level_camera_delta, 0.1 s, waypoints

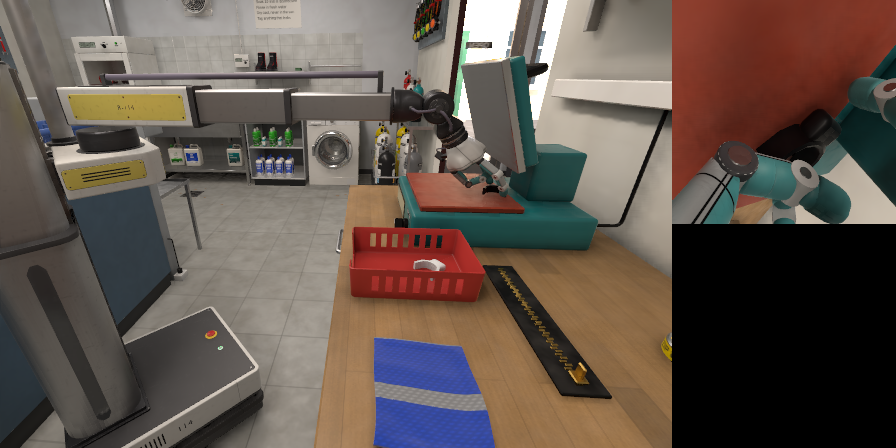R 372 267 769, 58 81 -5, 81 -58 -7, 73, tips 0 29 102, 46 26 147, -45 26 147. Camera 1247, 0 42 91, 100 1 0

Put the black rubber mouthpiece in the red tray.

R500500501500500500481t500500499i486492500m514492500
